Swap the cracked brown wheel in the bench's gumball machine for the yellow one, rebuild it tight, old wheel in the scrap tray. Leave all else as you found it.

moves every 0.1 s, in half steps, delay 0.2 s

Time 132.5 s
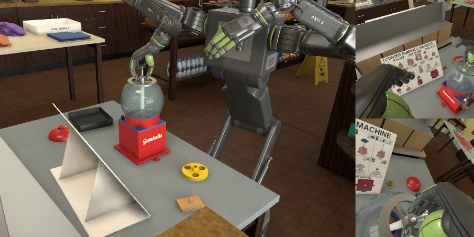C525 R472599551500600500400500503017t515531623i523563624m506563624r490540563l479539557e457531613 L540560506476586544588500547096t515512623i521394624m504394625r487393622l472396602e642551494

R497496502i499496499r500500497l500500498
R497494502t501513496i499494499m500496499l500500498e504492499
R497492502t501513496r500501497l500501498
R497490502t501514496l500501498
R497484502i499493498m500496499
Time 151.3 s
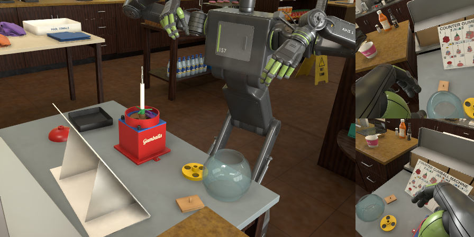C525 R505559569542587473447499415070t515505624i524589625m507589625r490540566l479539559e451548654 L575578497471595511553506585030t515475624i524430625m506430625r490460566l479461560e677558519

R396530575500504500500 L427498542495508494500e376526421
R394542565500506500500e579538593 L424504542496508495500
R392556549e564530565 L424504539496506495500
R391566534501504502500 L426504538496506495500
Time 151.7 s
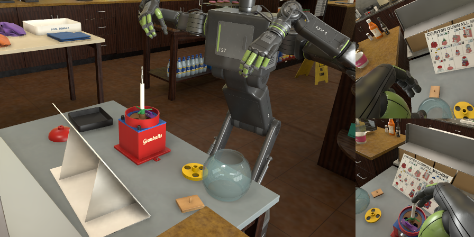C525 R485563585542586472446500416070t515505624i524589625m507589625r490540566l479539559e467560686 L561576505475596509557507582030t515475624i524430625m506430625r490460566l479461560e652567498

R391576521501506502500 L424504539496508498500e390492477
R395582513500506503500 L426508541498508497500e402478486
R398582511500506503500 L427506542496508495500e408464491
R404578509 L428504541496506495500e413456497
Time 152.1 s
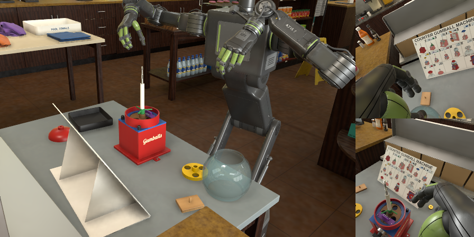C525 R461577593542586471443500418070t515505624i524589625m507589625r490540566l479539559e477563696 L544577514479597508561507579030t515475624i524430625m506430625r490460566l479461560e626567490

R426558505502504503500 L427504540496506498500e414468505
R452538503 L427504540496508498500
R480516500 L430504540498508497500
R497502500 L430504540498506497500
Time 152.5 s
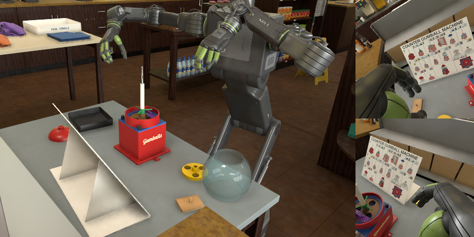C525 R441594595541586470440500420070t515505624i524589625m507589625r490540566l479539559e475563694 L527579523483598506566507575030t515475624i524430625m506430625r490460566l479461560e606559489

L430504540498506497500
L428504541496508498500
L428504541496508498500e430480533
L428504541496506498500e434458539
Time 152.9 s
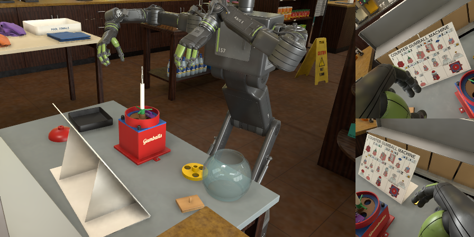C525 R437596595540587470440500420070t515505624i524589625m507589625r490540566l479539559e474563693 L511580532486599505570506571030t515475624i524430625m506430625r490460566l479461560e587557494

L428504541498506497500e435462544
L428502541498508497500
L428502541496508498500
L430506540496506498500e443484550
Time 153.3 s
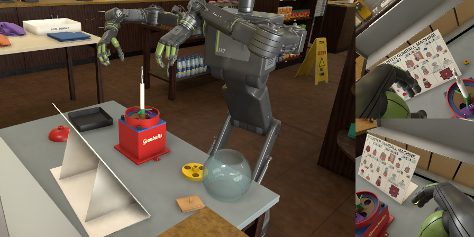C525 R437596595540587470440500420070t515505624i524589625m507589625r490540566l479539559e474563693 L495582541490599503574506567030t515475624i524430625m506430625r490460566l479461560e572551502

L433518538498506497500e451470552
L442530533499506498500e459472548
L463548520e471496532
L483556508e482516516
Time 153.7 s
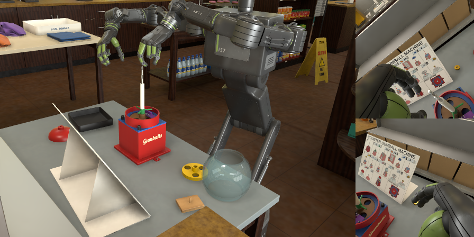C525 R437596595540587470440500420070t515505624i524589625m507589625r490540566l479539559e474562693 L477585550493600500578505563030t515475624i524430625m506430625r490460566l479461560e559547513

L497538500500500500500e492522503
L503512500e495510504
hold
hold
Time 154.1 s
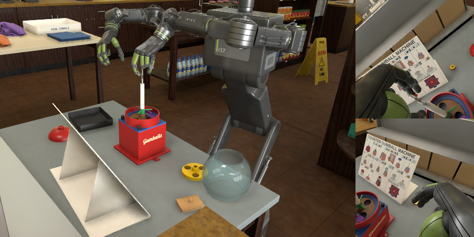C525 R437596595540587470440500420070t515505624i524589625m507589625r490540566l479539559e474563693 L473594552494600500578505562030t515475624i524430625m506430625r490460566l479461560e555548517

hold
hold
L500524500
L498548501
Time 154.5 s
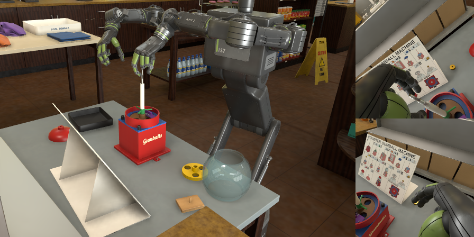C525 R437596595540587470440500420070t515505624i524589625m507589625r490540566l479539559e474563693 L473595552494600500578505562030t515475624i524430625m506430625r490460566l479461560e555548517

L498554501
L500544500
L502524499
L503508500
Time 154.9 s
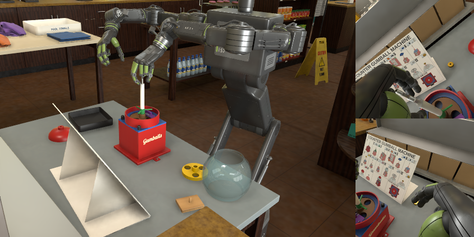C525 R437596595540587470440500420070t515505624i524589625m507589625r490540566l479539559e474563693 L472604552494600500579505562030t515475624i524430625m506430625r490460566l479461560e554553517

hold
hold
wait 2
Lt500488500i500512500m500512500
hold
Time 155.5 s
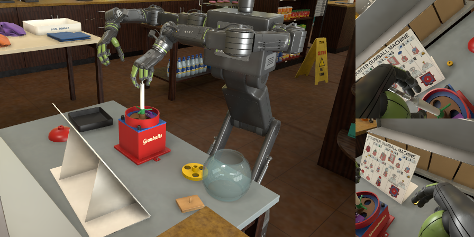C525 R437596595540587470440500420070t515505624i524589625m507589625r490540566l479539559e474563693 L472607552494600500579505562030t515475624i524430625m506430625r490460566l479461560e554555517

Lt500497500i500502500m500501500
Lt501492498i499504499m500503499r500500499l500500499
Lt501486496i499506498m500506497r500500497l500500497
Lt502483495i499509498m499510497
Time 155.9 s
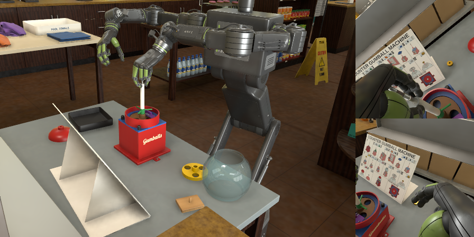C525 R437596595540587470440500420070t515505624i524589625m507589625r490540566l479539559e474563693 L472607552494600500579505562014t515467625i524438626m506438626r490460566l479461560e554555517

Lt501485495i499506498m499508497r500500497
Lt501485495i499505498m499509497r500500497l501499498
Li499505498l501499498
Lr500500497l501499498
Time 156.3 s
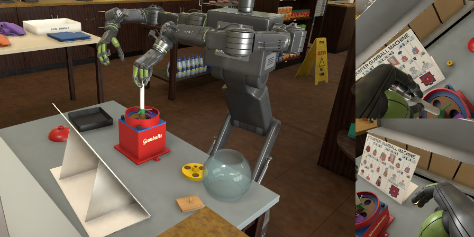C525 R438596595540587470440500420070t515505624i524589625m507589625r490540566l479539559e474563693 L472607552494600500579505562007t516463624i524443625m506440625r490460563l479460557e554555517

Lt501485494r500500497l500500498
hold
Lt500485494r500499497l500500498
L503496500
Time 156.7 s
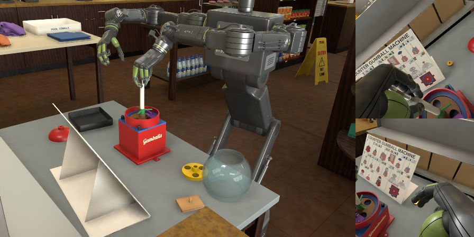C525 R437596595540587470440500420070t515505624i524589625m507589625r490540566l479539559e474563693 L472607552494600500579505562006t516463624i524443625m505441625r491460559l479459554e554555517

L503494500
L503490500r499499499l500499498
L503486500
L503470500
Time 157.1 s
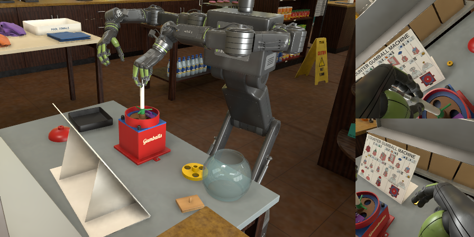C525 R437596595540587470440500420070t515505624i524589625m507589625r490540566l479539559e474563693 L472606552494600500579505562006t516463624i524443625m505441625r491459557l479459552e554555517

L503448500m500508496r500498499e501468504
L504430499e502458506
L504418499e502456509
L503414500e504448512
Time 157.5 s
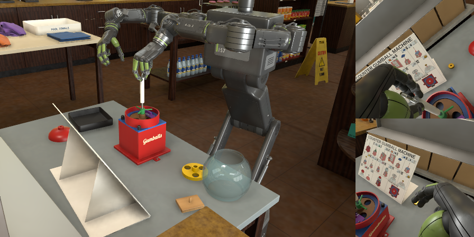C525 R437596595540587470440500420070t515505624i524589625m507589625r490540566l479539559e474563693 L472598552494600500579505562006t516462624i524442625m505441625r490458556l478458551e554551518

L503412500e508432517
L504414502e510430520
L504412502t499486495i498506498e508442521
L503412500e506454521
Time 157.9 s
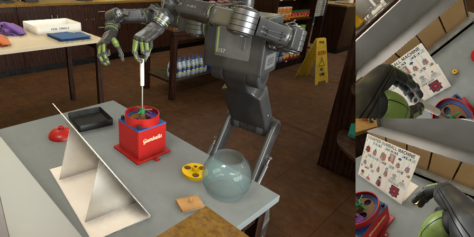C525 R437596595540587470440500420070t515505624i524589625m507589625r490540566l479539559e474563693 L472580552494600500578505562006t516462624i524442625m505441625r490457556l478458551e556539519

L503414498
L509430478
L519458446498496501500
L525504426500492503500
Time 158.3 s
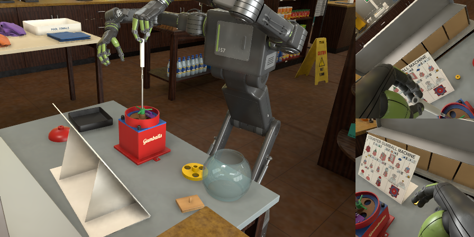C525 R437596595540587470440500420070t515505624i524589625m507589625r490540566l479539559e474562693 L472561551494600500578505562006t515462624i523442625m505441625r490457556l478458551e558528523

L524558429501492502500
L520596440500492500500e519546456
L517608450500490500500e515548464
L515606454500490500500e513550468
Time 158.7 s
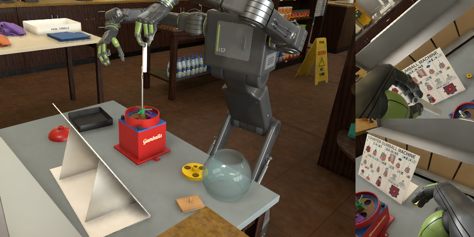C525 R438596595540587470440500420070t515505624i524589625m507589625r490540566l479539559e474562693 L476567537493600500575505566006t514462623i523442625m505441625r490457556l478458551e564530515

L517606452500492500500
L517606450500492500500
L517608450500490500500
L518608451500490500500e513556480
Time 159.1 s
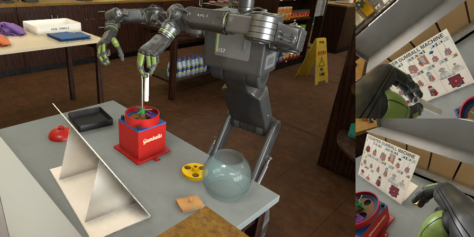C525 R437596595540587470440500420070t515505624i524589625m507589625r490540566l479539559e474563693 L479591526493600499571505571006t514462623i523442625m505441625r490457556l478458551e568542507

L518606451500492500500e511556484
L516604451500492500500e509558488
L516606451498490501500e510558493
L517608452498490501500e509562496
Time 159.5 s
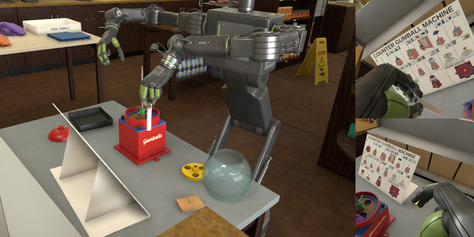C525 R437596595540587470440500420070t515505624i524589625m507589625r490540566l479539559e474562693 L482612516494600499566505575006t514462623i523442625m505441625r490457556l478458551e571555502

L517606452500492500500e509562498
L513594460500494500500e507552502
L510586477e499550508
L504566492498498501500e494542512
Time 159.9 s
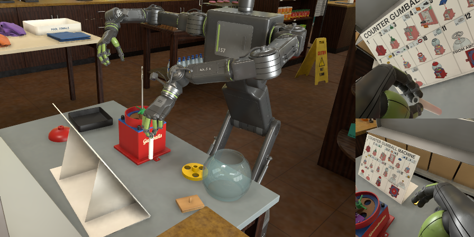C525 R437596595540587470440500420070t515505624i524589625m507589625r490540566l479539559e474562693 L485639504494600498561505579006t514462623i523442625m505441625r490457556l478458551e574568501

L502548499e496532511
L503534500e494522509
L503526500e498516507
L503514500e496510505
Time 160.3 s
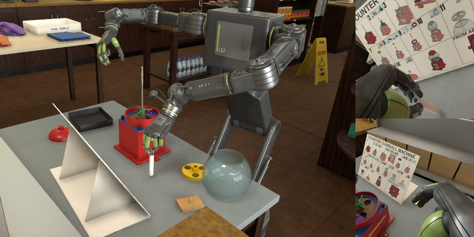C525 R437596595540587470440500420070t515505624i524589625m507589625r490540566l479539559e474562693 L486653502494600498560505580006t514462623i523442625m505441625r490457556l478458551e573577503

L503506500e495502504
Le497502502
hold
hold
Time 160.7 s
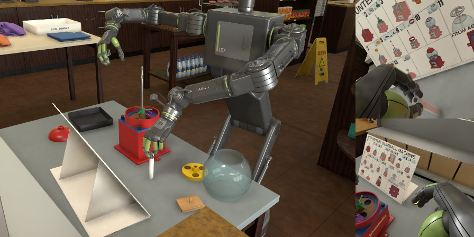C525 R438596595540587470440500420070t515505624i524589625m507589625r490540566l479539559e474562693 L486655502494600497560506580006t514462623i523442625m505441625r490457556l478458551e573579503

L506500501t501493498i499504499m500504499
L506498501t500499500i500501500m500501500
L503498500t500502500i500498500m500498500
Lt500504500i500496500m500496500
Lt500511500i500489500m500490500r500501502l500501501
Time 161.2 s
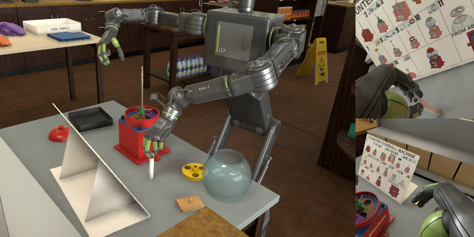C525 R437596595540587470440500420070t515505624i524589625m507589625r490540566l479539559e474563693 L486655502494600498560506580007t514463624i523441625m505441625r490457556l478458551e573579503

Lt501513500i500488500m501488500r500503503l500502505
Lt501509500i500493500m501494500r500501505l500501504
Li500499500r500501503l501502504
L503496500r500500502l501501505
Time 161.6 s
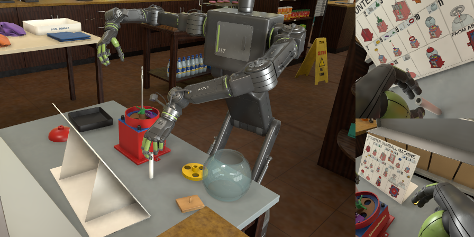C525 R437596595540587470440500420070t515505624i524589625m507589625r490540566l479539559e474563693 L486655502494600498560505580025t514472624i523432625m506432625r490458558l478460552e573579503

Lr500499504
L503496500r500500504
hold
L503496500
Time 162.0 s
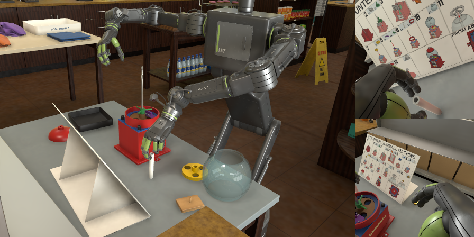C525 R437596595540587470440500420070t515505624i524589625m507589625r490540566l479539559e474563693 L486655502494600498560505580031t515476624i523431625m506430625r490459562l479461558e573579503

Lr500501501
Lr500501501
hold
Lr500500501
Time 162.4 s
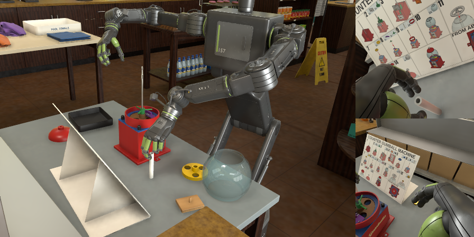C525 R437596595540587470440500420070t515505624i524589625m507589625r490540566l479539559e474563693 L486655502494600498560505580031t515476624i523431625m506430625r490459565l479461559e573579503

hold
hold
hold
hold
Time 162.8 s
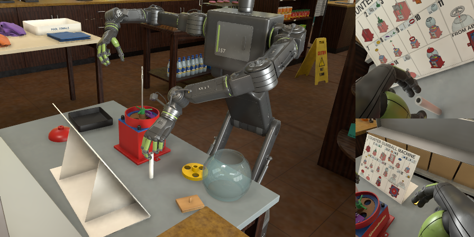C525 R437596595540587470440500420070t515505624i524589625m507589625r490540566l479539559e474563693 L486655502494600498560505580031t515476624i523431625m506430625r490460566l479461559e573579503

hold
hold
hold
hold
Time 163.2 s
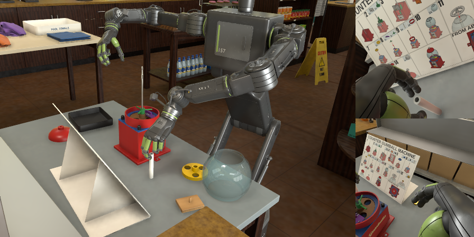C525 R437596595540587470440500420070t515505624i524589625m507589625r490540566l479539559e474563693 L486655502494600498560505580031t515476624i523431625m506430625r490460566l479461559e573579503

hold
hold
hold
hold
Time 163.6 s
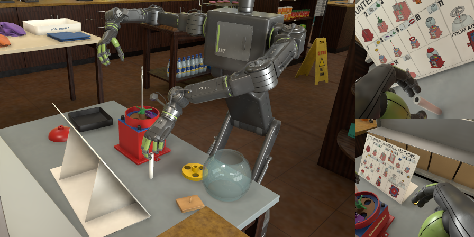C525 R437596595540587470440500420070t515505624i524589625m507589625r490540566l479539559e474563693 L486655502494600498560505580031t515476624i523431625m506430625r490460566l479461559e573579503

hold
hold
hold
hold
